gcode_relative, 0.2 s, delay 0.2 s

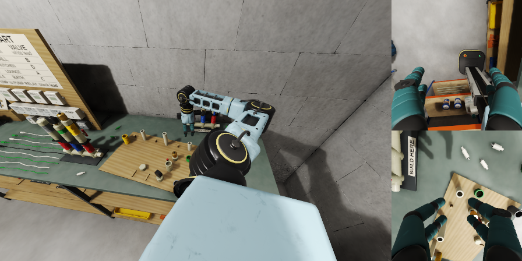R 256 -586 164, 0 0 -100, -41 91 0, 39, tips 19 -28 131, 19 28 131, -19 28 131, -19 -28 131. L 291 259 396, 0 0 -100, 0 -100 0, 112, tips 19 66 131, 19 -66 131, -19 -66 131, -19 66 131. Base. Head -74 43. Camera 74 -81 663, 20 -71 -68, -96 -27 0

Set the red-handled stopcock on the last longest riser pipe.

T1 G91 G1 X14.9 Y45.4 Z-12.6 A0.5 B-0.2 C3.1 S39.6
T2 G91 G1 X0.3 Y0.3 Z-0.2
